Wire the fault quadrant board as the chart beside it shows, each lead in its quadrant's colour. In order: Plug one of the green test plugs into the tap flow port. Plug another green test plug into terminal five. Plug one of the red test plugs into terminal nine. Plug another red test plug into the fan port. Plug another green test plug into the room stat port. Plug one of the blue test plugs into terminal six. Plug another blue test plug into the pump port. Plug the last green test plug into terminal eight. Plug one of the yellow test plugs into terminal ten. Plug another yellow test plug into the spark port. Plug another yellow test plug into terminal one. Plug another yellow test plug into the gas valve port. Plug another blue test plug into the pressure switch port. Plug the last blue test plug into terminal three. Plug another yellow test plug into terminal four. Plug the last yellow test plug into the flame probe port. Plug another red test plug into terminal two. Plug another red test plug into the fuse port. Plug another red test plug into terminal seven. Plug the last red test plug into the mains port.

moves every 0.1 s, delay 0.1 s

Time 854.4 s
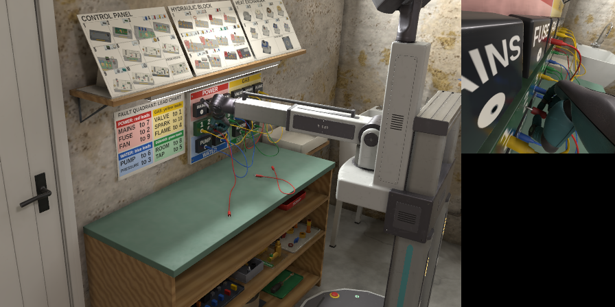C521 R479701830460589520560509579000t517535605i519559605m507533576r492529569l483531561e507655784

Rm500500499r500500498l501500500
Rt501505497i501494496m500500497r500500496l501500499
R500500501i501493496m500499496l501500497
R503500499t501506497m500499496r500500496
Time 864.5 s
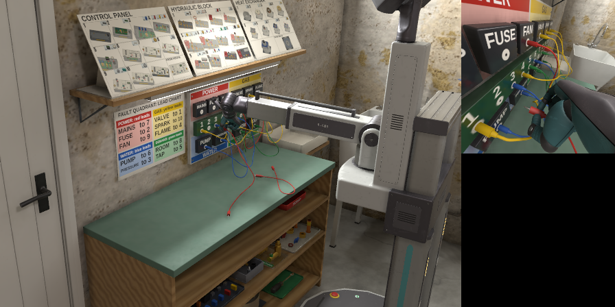C521 R489697822459589520560509580000t519535604i519558604m507533571r492529564l483531556e518652776

R487509511
R494505505
R498502502t500502498i501496497m500500501r500501499l500500502
Rt500501499i501496498m500500503r500501501l500500504
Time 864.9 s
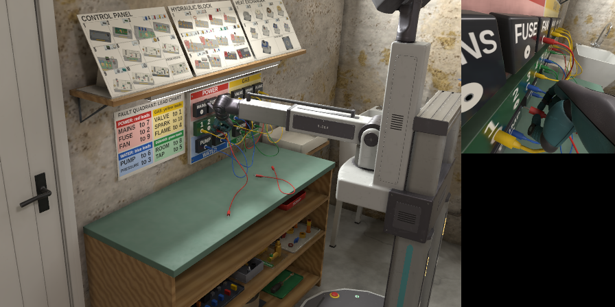C521 R483701827459589521560509580000t519535604i519558604m507533571r492529564l483531556e512655781

Rm500500505r500501502l500500505
Rm500500505r499500503l501500505
hold
R498500502
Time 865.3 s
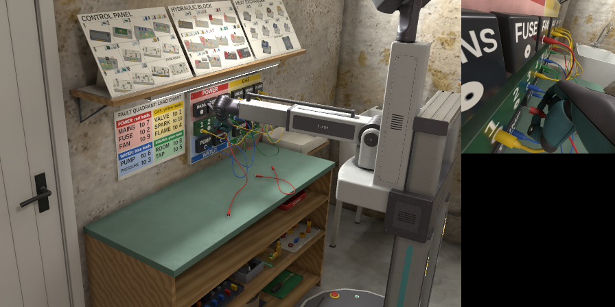C521 R483701827459589521560509580000t519535605i519558604m507533575r492530568l483531560e512656781

R496500504
R495500505m500501501l501501502
R496500504
R498499503
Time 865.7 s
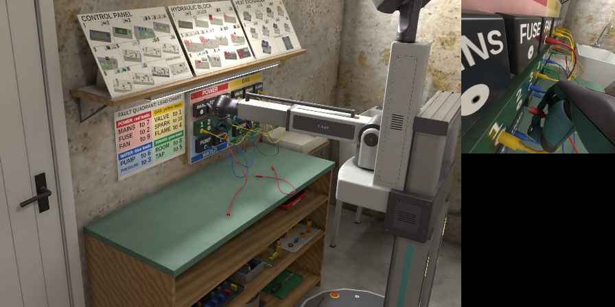C521 R481701828459589521560509580000t519535605i519558604m507533577r492529569l483531562e510656782

hold
R500500501
hold
hold
R500499500499500499500
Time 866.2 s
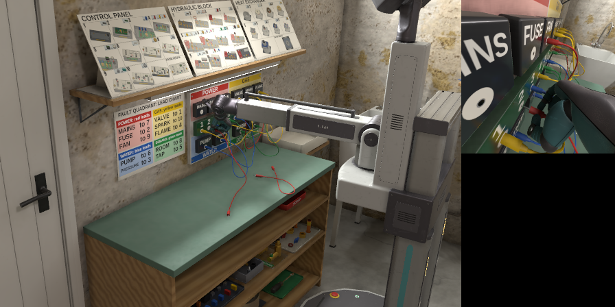C521 R481701828459589521560509580000t519535605i519558604m507534577r492530570l483531562e510656782

R500499500498500497500
R498499501
R497500503
R497500504
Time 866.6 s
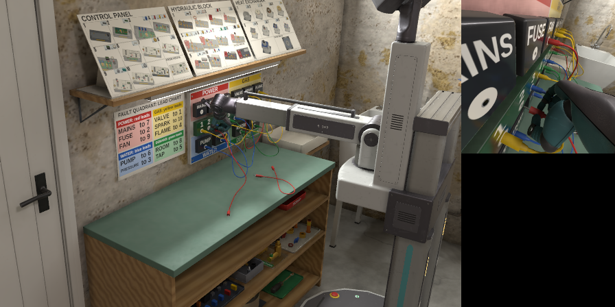C521 R480700828461590519560509580000t519535605i519558604m507534577r492530570l483531562e508655783

R497500504
hold
R499500501
hold
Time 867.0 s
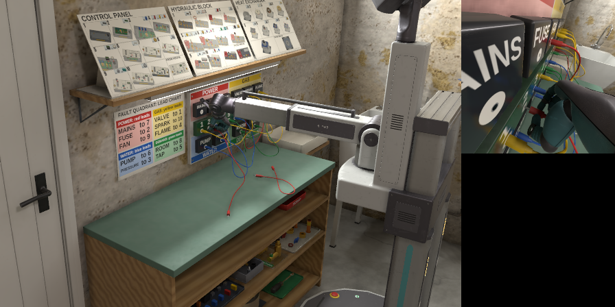C521 R479700829461590519560509580000t519535605i519558604m507534577r492530570l483531562e507655784

hold
hold
R498500503t500502498i501494497m500500501r500500499
R496500504t500505497i501492495m500500499l501500501
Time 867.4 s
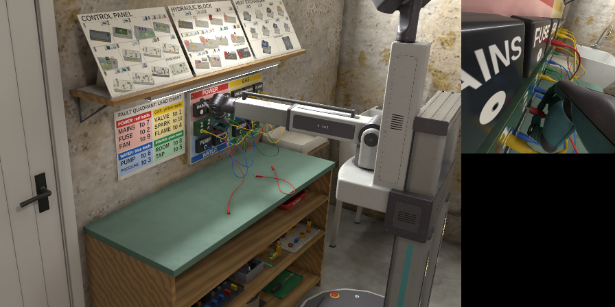C521 R479700829461590520560509580000t519535605i519558604m507534577r492530570l483531562e507655784

R494500505t501508495i502489493m500499497r500500496l501500499
R493500505t502511494i503488492m500499496l501500497
R493501505t502513493i503487491m500499496
R493501505t502514492i503485490m500500496r500500496l501500498
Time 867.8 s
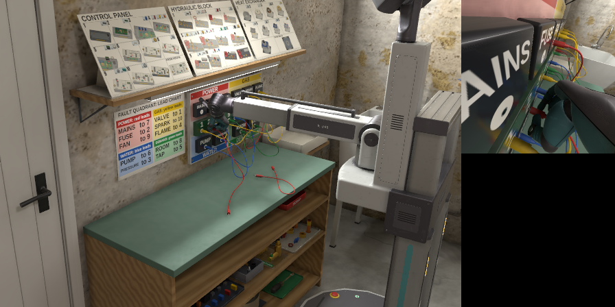C521 R478700830461590520560509580000t518536604i519557603m507533575r492530568l483531560e505655785

R492501505t503516491i504484489r500500496l501500498
R491501505t503517489i504483487m500500498
hold
Rt503517488i504483488m500500499
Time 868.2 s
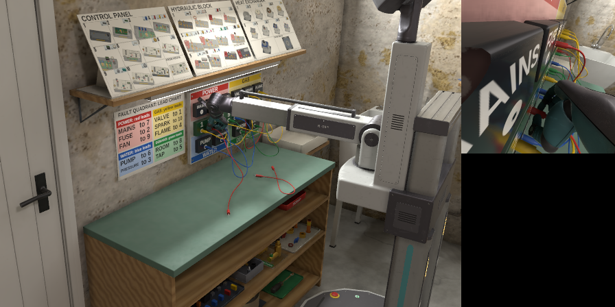C521 R476700831461590520560509579000t517536604i519557603m507533571r492529565l483531557e504655786

hold
hold
R498501500t502509495i502491495r500500499
R500501499t500499500i500499500r500500501l500500501
R499501499i499500500r499500500l500500501
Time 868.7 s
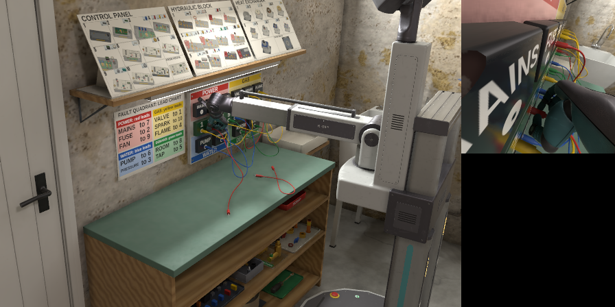C521 R476700831461590520560509579000t518536604i520558603m507533570r492529564l483531557e504655786

Rt499499499i499500499r500500499l501500500
R499501500t499499499i500500499r500500499l500500499
Rt500499500
Rt500495500i500504501m500500501r500500501l500500501
Rt501493502i499507502m500501507r500499505l500500502
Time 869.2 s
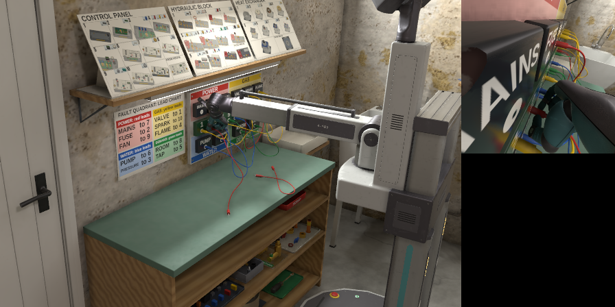C521 R476700831461590520560509580000t517534604i519560603m507533570r492529564l482531556e504655785

Rt500496500i498507502m499501511r500499506l500501507
R500499500t500499500i499503501m499502511r499502509l500500510
R501496500t499496500i499503500m499502509r499502508l500501509
R505492498t499491500i499505500m500502506r499501503l500500505
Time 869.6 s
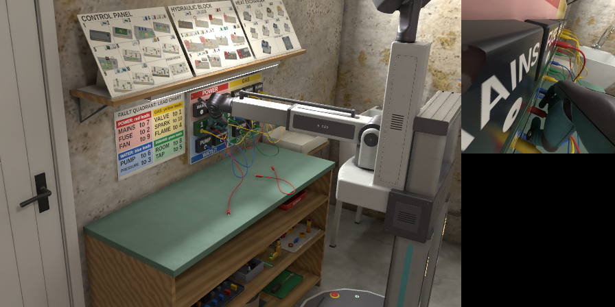C521 R476700831461590519560509580005t517531604i518567605m507534580r492529571l482531563e504654785

R512488494t499488502i499508500m500501503r500501503l500501503
R517486489500499500500t500493501m500501502r500501502l500501502
R521486484500496500500l500501502
R522488480500492500500l500501502
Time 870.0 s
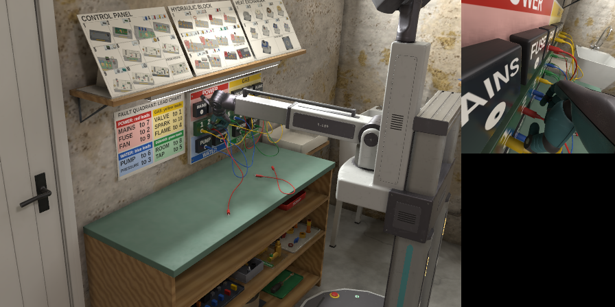C521 R480696828461590519559509580020t516520605i517574605m506536586r492531577l482532568e509651783

R520493477501487500500t500501500
R516497475501484500500
R513500474501482500500
R511503474501481500500
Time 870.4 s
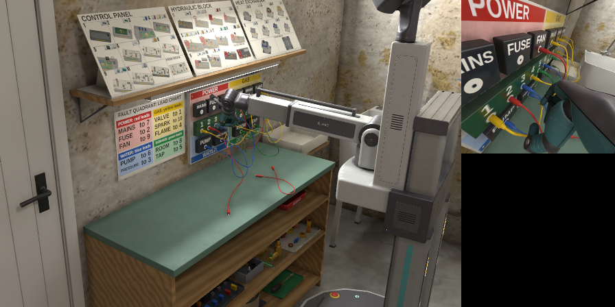C521 R489692818458590513545508589020t516520605i517575605m506536586r491531578l482532570e523648773

R509506474500480500500
R508508473500480500500
R506510473500481500500
R504512473500481500500
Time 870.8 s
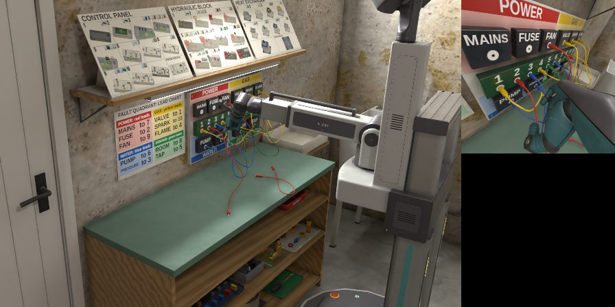C521 R493694806456590502518506598020t516521605i517575605m506536586r491531578l482532570e536650766

R503514474500480500500
R503515474500480501500
R502516474499481501500
R501517474499480500500
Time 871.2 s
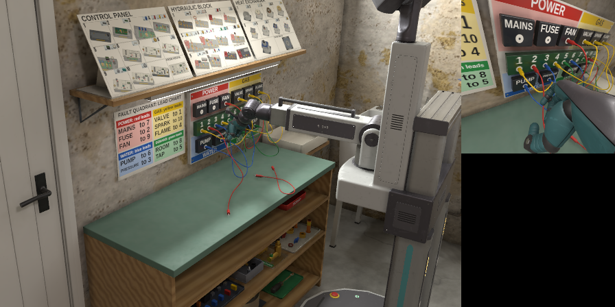C521 R494700793456590491489505599020t516521605i517575605m506536586r491531578l482532570e545655760

R500518475499480500500
R500519475499481500500
R500519475499481501500
R499520475499480501500
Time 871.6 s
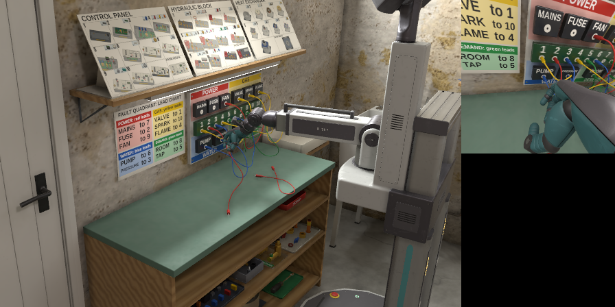C521 R495707781461590478462505592020t516521605i517575605m506536586r491531578l482532570e550661757

R499521475499480500500
R499522475499480500500
R500521476499480501500
R500521476498481501500
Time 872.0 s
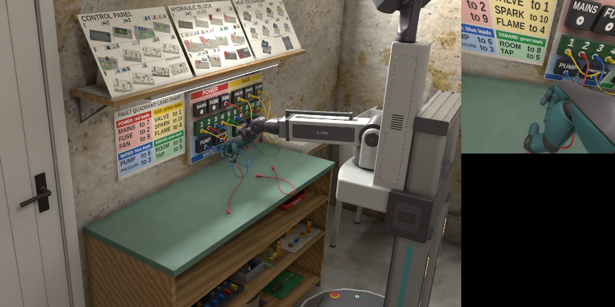C521 R495716770468589468437505577020t516521605i517575605m506536586r491531578l482532570e553669756

R500522475498480500500
R499522475498480500500
R500522476498480501500
R500522476498480501500
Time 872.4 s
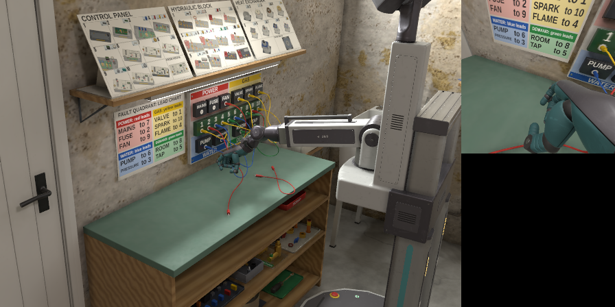C521 R495725759478589459418505556020t516521605i517575605m506536586r491531578l482532570e553676755

R501522476498481501500
R501522476498481500500
R501522475499480501500
R501522475498480501500
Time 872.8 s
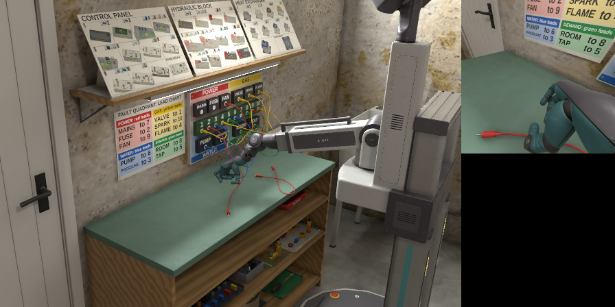C521 R496734748489588453405505531020t516521605i517575605m506536586r491531578l482532570e551684755

R502521475498480501500
R502520477498482501500
R501516482498485501500
R501512488499490500500
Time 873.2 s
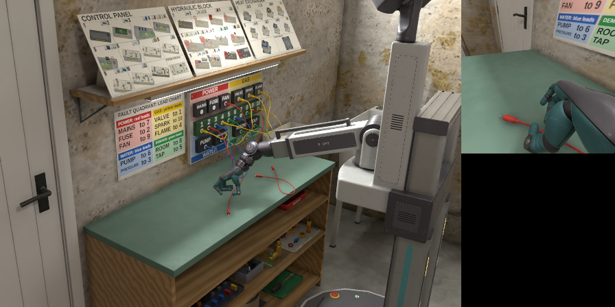C521 R497743737501587451400503504020t516521605i517575605m506536586r491531578l482532570e546692754

R500506494499495500500
hold
hold
R500500500
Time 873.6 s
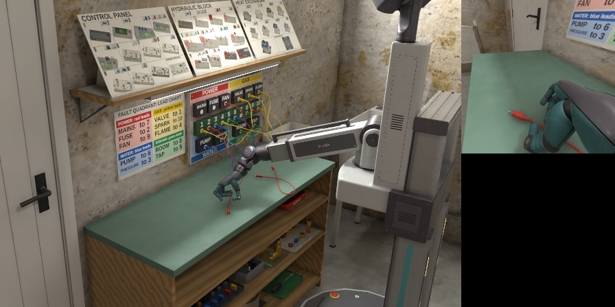C521 R497746733505587450400502494020t516521605i517575605m506536586r491531578l482532570e544695754

R501503492t500503498i500496500
R502507483500501500500t501504498i501495500
R502510480t501504499
R502510482500501500500t501504500i501495500
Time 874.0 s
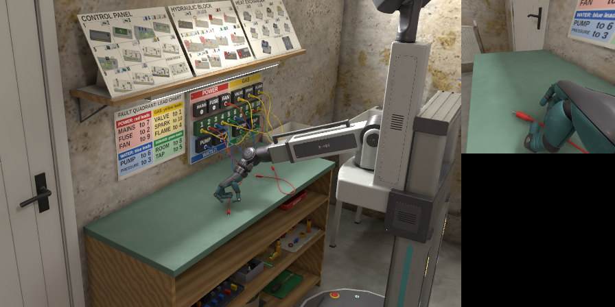C521 R498748729505587450400503495016t517523604i517572605m506536586r491531578l482532570e545697751

R501511487t500504500i500495500
R501512493i500496500
R500511497t500502500
R500509500t500499500i500498500
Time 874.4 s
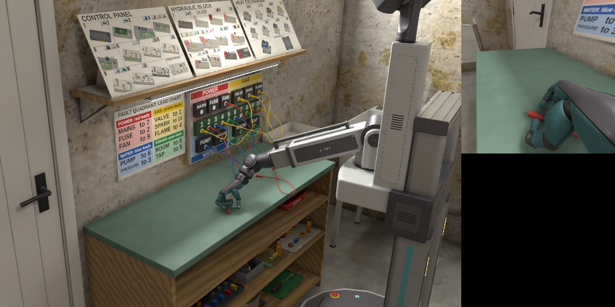C521 R498753723504587450400503496009t517528604i518567605m506536586r491531578l482532570e546700745

Rt501505498i502492497m500499498r500499497l501500499
R500502501t500501500i500499500m500500501r499500500l500500501
Ri499502500r500500501
Rt500499501i499504501m500501501r500500501
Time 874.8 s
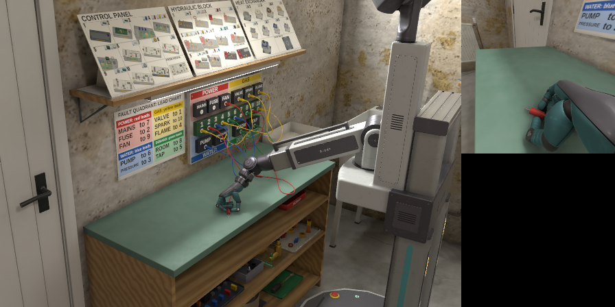C521 R498755723504587450400503496003t518531603i519562604m506535586r491531577l482532569e546702745

Rt500501500i500498500
R500502501t500504500i501496500
R500504502t500505500i501496499
R500505502i501495499
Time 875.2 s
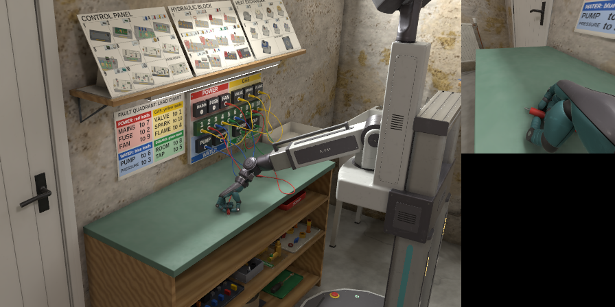C521 R498755723504587450400503496004t517531604i518563605m506536587r491531578l481532570e545703745

R500505501t500503500i500496499
R499505501i500499500
R499505500t499502499i500497499r500500499l501500500
R499504500t500510496i502490495m500499497r500499496l501500497
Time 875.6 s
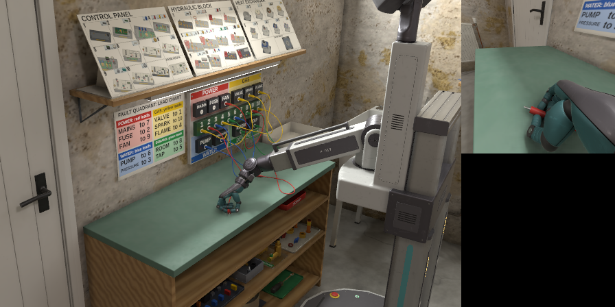C521 R499756723504587450400502496000t518534603i519559603m506536586r491531578l481532570e545704745

R499503500t501516491i503484490m500498496l502499496
R500502501t501518490i503483489m500498496r500499496
Rt501518490i503483488m500498496r500499496l502500496
Rm500498496r500499496l501500496
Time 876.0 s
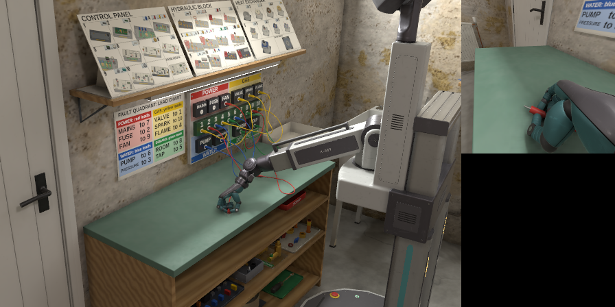C521 R498756723504587451400503496000t519536603i520557603m507535583r491530575l483531567e545704745

Rm500499496r500499496l501499496
R499502500t501516491i503485490m500499496r500499496l501499496
R499498500t500513493i502487492m500499496r500499496l501500496
R499492501t500510494i502489493m500499496r500499496l501500497
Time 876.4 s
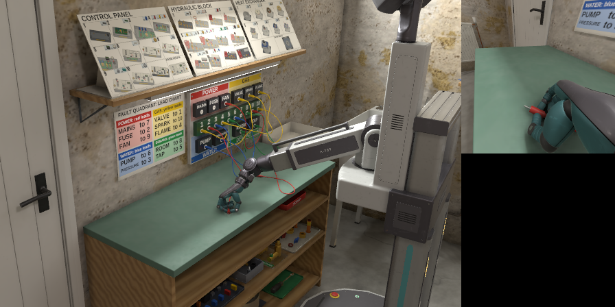C521 R498756723505587450400503496000t519536603i519558603m507533578r492529571l483530562e545703745

R499483502500501500500t500508495i501491495m500499496r500499496l500500497
R499475504500503499500t500503497i499495498m500499496r500500496
R498469510500507499500t500502498i500496499m500500497
R495467517501512498500i501496498m500501499r500501498l500501502
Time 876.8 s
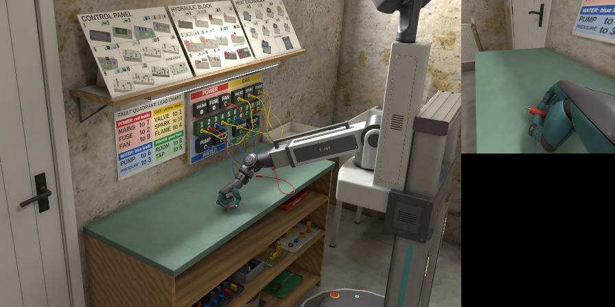C521 R498750723504587451400503497000t518536604i519558604m507532573r492528567l483530557e546698745

R494468523502516498500m500501501r500501499
R493469527503518498500i501494496m500501502l500500503
R494471530504518498500t500503497m500500501r500501498
R495472533504518498500t500504497m500500499l501500500
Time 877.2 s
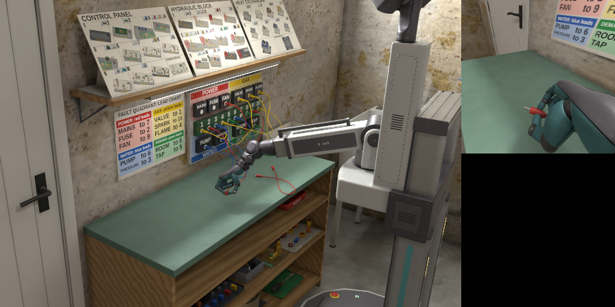C521 R496736732496588453402506519000t518536604i519559604m507533573r492529566l483531558e548685746

R497473535504519499500i501494497m500500498r500500497l501500499
R498474535505519499500t500505497m500500498
R499475535505519499500t501505497m500500498
R499477536505519499500
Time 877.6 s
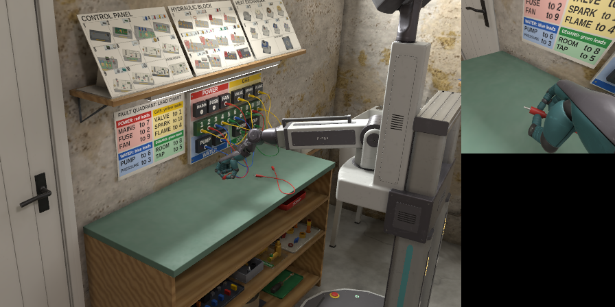C521 R494724746486591460411506545000t518536604i519558604m507533571r492529565l483531557e550674748

R500477536506519500500
R502477537506519500500
R503478536506518500500
R503479536506518500500
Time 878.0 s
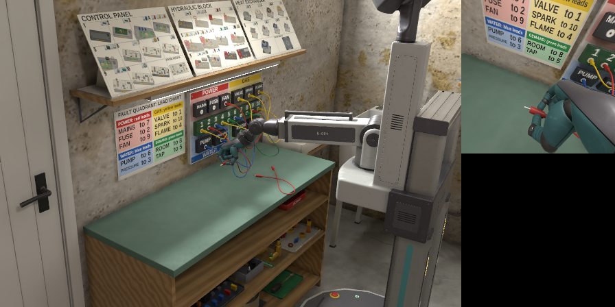C521 R494714762477593472426502568000t518536604i519558604m507533570r492529565l483531557e551666750

R504479535506519500500
R504479534506519501500
R505480534507519501500
R505480534507519501500
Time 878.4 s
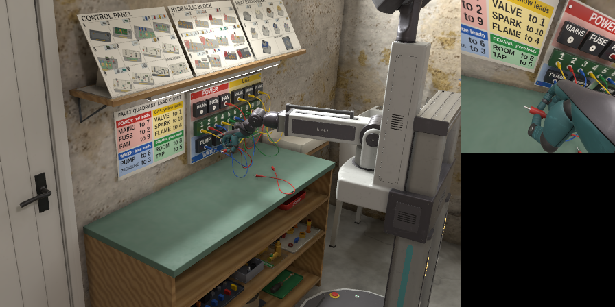C521 R496705777471595486447496585000t518536604i519558604m507533570r492529565l483531557e551659752

R505481533507518501500
R504482533506518501500
R504482532506519501500
R503483531506519501500
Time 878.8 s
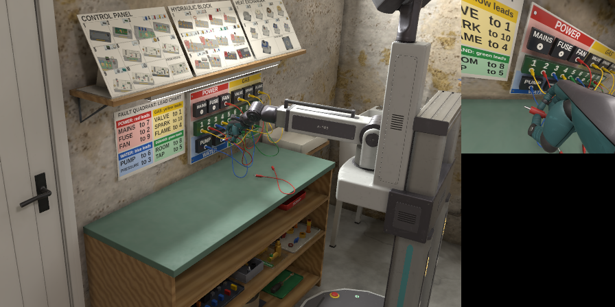C521 R498696791468595502471488595000t518536604i519558604m507533570r492529565l483531557e548654755

R503483530507519502500
R502484530507519502500
R501485530506518502500
R500486529506518502500
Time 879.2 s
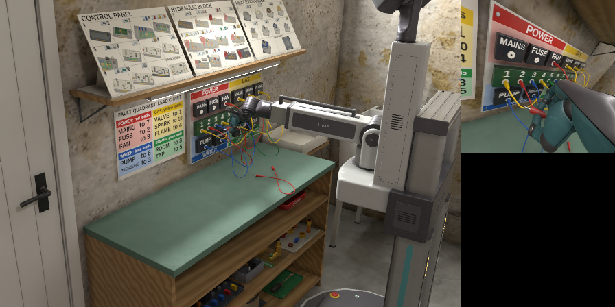C521 R499689804468593519498479598000t518536604i519558604m507533570r492529565l483531557e542651757

R499486528506519502500
R497487527506519502500
R495488527506518502500
R494489527506518503500
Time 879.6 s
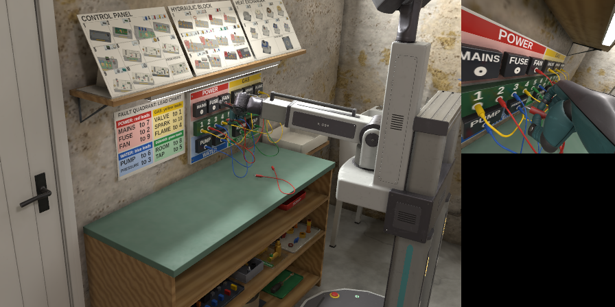C521 R499682816472590534524472593000t518536604i519558604m507533570r492529565l483531557e533648762

R493490526505518503500
R491491526505518503500
R486493525504514502500
R483495523503510502500
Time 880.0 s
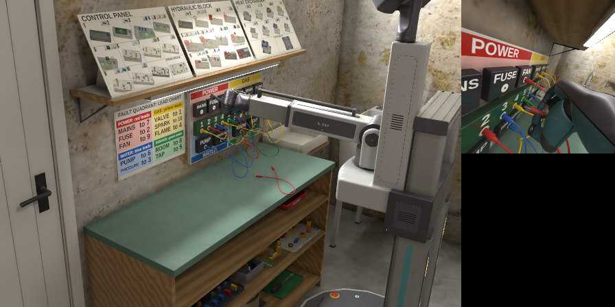C521 R497678827479585548549467581000t518536604i519558604m507533570r492529565l483531557e519647770

R484497519t500504497r499500498
R487499513500502500500t500505497
R492500507t500504497
Rt500502498i501496498m500500501r500500499
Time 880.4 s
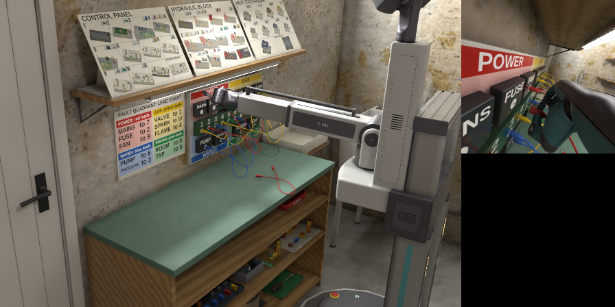C521 R490676835482584551557466575000t518536604i519558604m507533570r492529564l483531557e509647777

Rm500500504r500501501l501500503
Rm500500505r500501503l501500504
Rm500501505l501500505
R498500502500500499500m500501504r499500502
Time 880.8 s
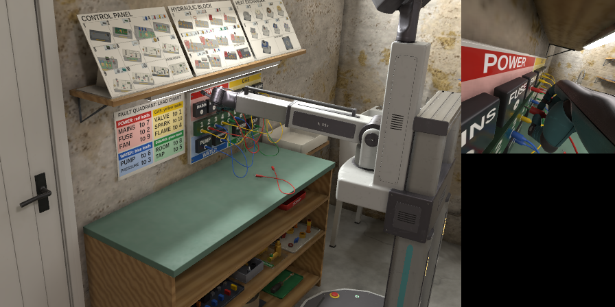C521 R489676836482584551557466575000t518536604i519559604m507533573r492529566l483531559e508647777

R493500504498501497500
R491500505497502496500
R493500505
R496500504
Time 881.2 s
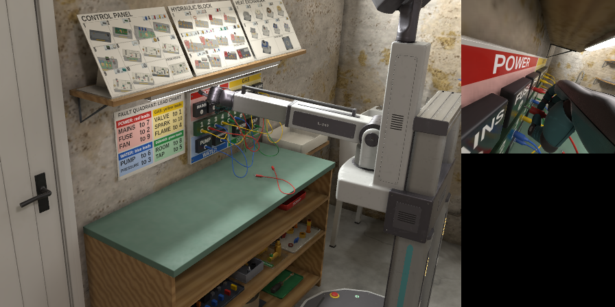C521 R487676837486586550557466575000t519536604i519559604m507533577r492529569l483530561e504646779

R497500504
hold
hold
hold
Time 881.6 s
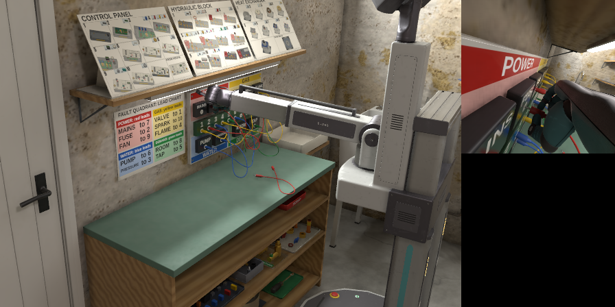C521 R486676838487586550557466575000t518536604i519559604m507533577r492529569l483530561e502646780

R498499502m500500501r500500501l500501502
R496499504t500505497i501493496m500500499r500500499l501501501
R494500505t501508495i502490494m500499497r500500496l501500499
R493501505t501510494i502489493m500499496l501500497
